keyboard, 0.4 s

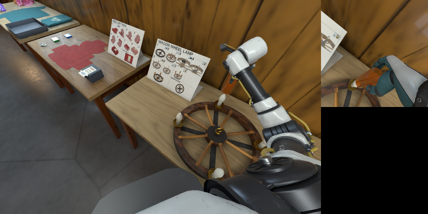R 380 436 543, 1 100 1, 61 -1 79, 47, tips 15 12 124, 24 74 125, 6 74 125, -10 43 56, -22 42 51. Base. Camera 1503, 0 78 62, 100 0 0

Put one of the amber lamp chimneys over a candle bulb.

> a1 f3 s1 x15
